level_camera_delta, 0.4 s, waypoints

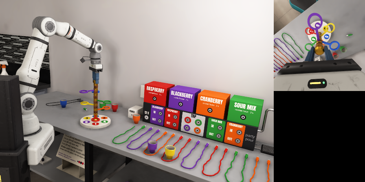R -258 359 1546, 1 100 1, -56 0 83, 33. Base. Camera 1518, 1 26 97, 100 -5 0

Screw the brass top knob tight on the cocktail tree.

R500500500500515500491 B500500500
